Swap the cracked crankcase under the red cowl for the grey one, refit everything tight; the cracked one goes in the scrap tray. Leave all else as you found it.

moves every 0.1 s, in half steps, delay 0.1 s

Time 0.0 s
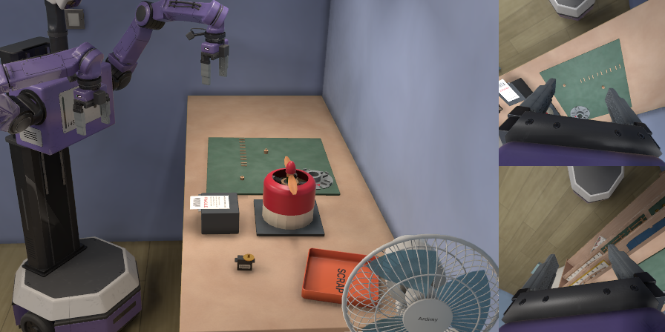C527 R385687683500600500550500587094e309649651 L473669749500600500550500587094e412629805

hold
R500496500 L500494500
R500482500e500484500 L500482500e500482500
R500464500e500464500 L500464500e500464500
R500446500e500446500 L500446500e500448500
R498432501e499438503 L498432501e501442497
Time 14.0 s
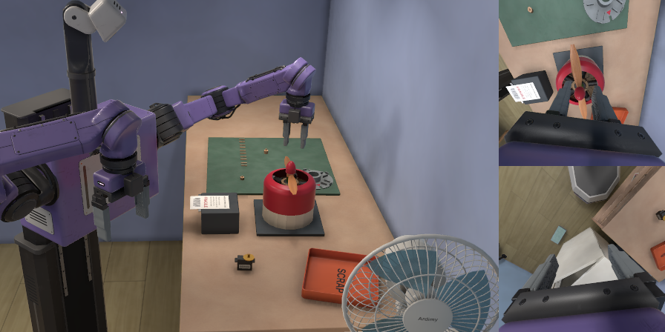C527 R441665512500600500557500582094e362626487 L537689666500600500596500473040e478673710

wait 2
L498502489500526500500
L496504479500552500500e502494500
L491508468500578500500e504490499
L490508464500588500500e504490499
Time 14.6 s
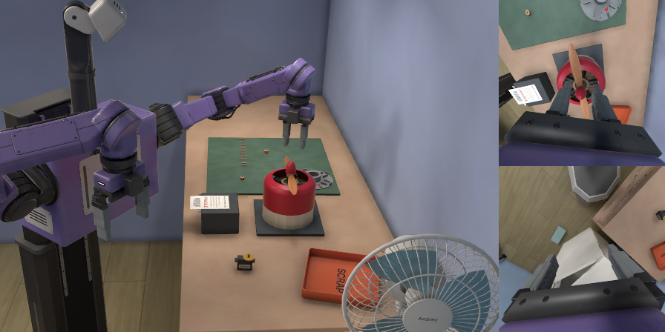C527 R441665512500600500557500582094e362626487 L536689664500600500591500458040e478673710

L490508462500592498500
L492508464500592498500
L492508464500588500500
L491508468500580500500
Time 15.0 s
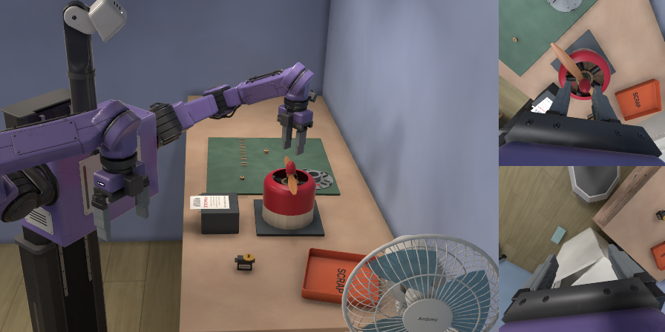C527 R441665512500600500557500582094e362626487 L535690658500600500560500420040e480672709

L494504479500556500500
L496502487
hold
hold
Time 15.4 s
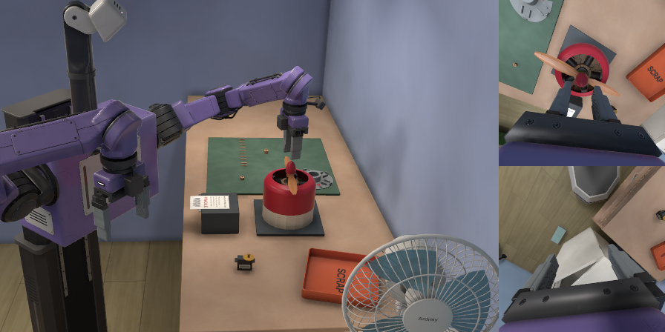C527 R441665512500600500557500582094e362626487 L534691654500600500533500406040e481672708

hold
hold
L502518502
L501536504
L501558504
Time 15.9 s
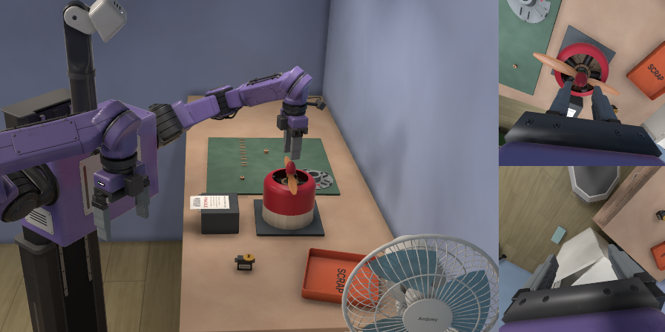C527 R441665512500600500557500582094e362626487 L534692654500600500533500405040e480673709

L502566502
L500560500
L500548498
hold
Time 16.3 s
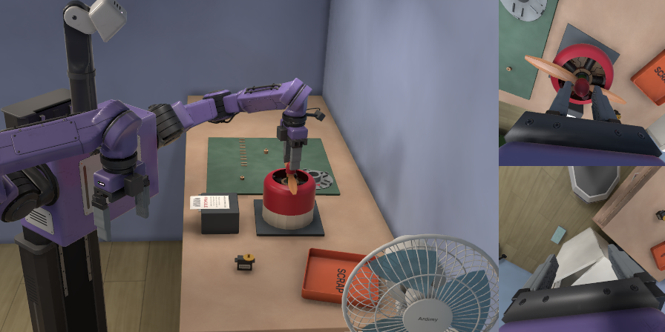C527 R441665512500600500557500582094e362626487 L534702655500600500533500405040e478677710

L498514500
hold
hold
L500500500
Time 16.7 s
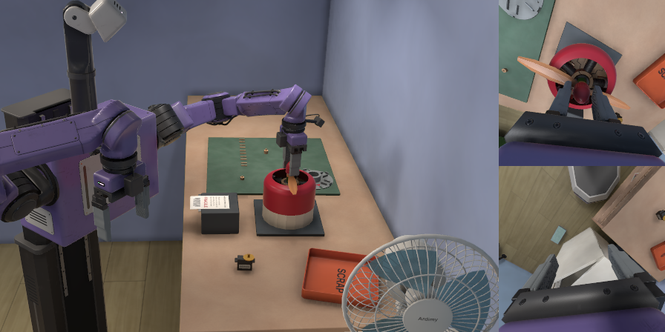C527 R441665512500600500557500582094e362626487 L534705655500600500533500405040e477678710

L500500500500500500480
hold
hold
hold
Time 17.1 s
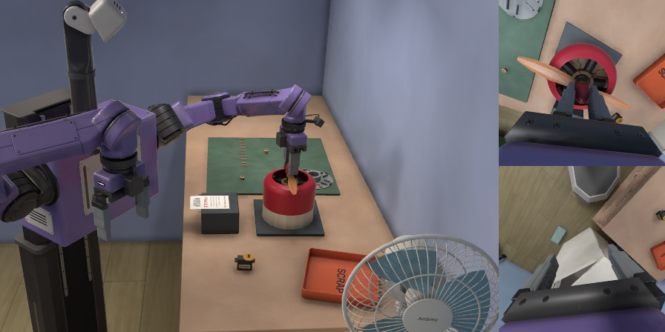C527 R441665512500600500557500582094e362626487 L534705655500600500533500405027e477678710

hold
L500500500500500500492
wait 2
L500500500500458500500
L500500500500414500500
L500500500500378500500
L500500500500364500500
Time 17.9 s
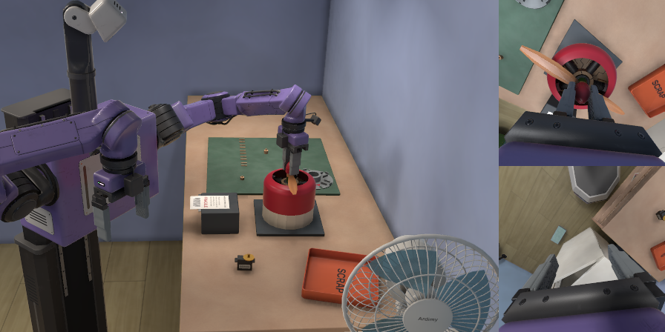C527 R441665512500600500557500582094e362626487 L534705655500600500562500422027e477677710

L500500500500360500500
L500500500500358500500
L500500500500358500500
L500500500500358500500
